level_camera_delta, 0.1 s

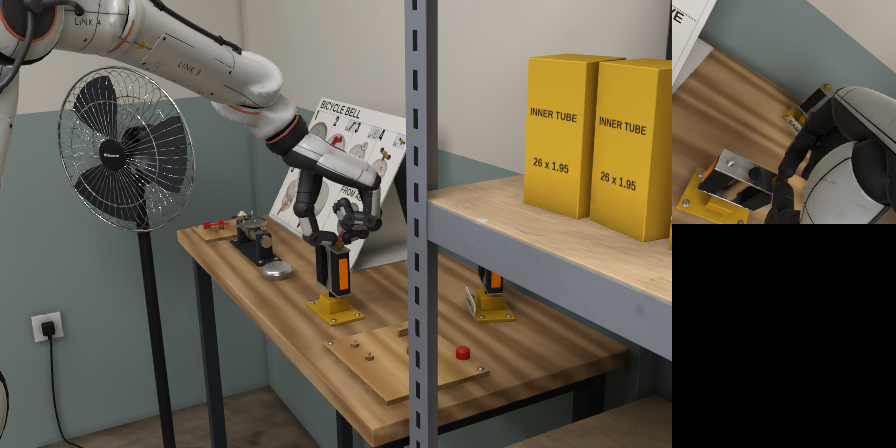R -6 383 1107, 0 100 0, 95 0 32, 0, tips 24 51 154, 26 79 157, 9 64 104, -14 58 94, -31 57 84. Camera 506, -1 30 95, 100 4 0

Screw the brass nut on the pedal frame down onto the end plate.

R500501500500500500504t502496500i499505500m500500499r500500499l501500499
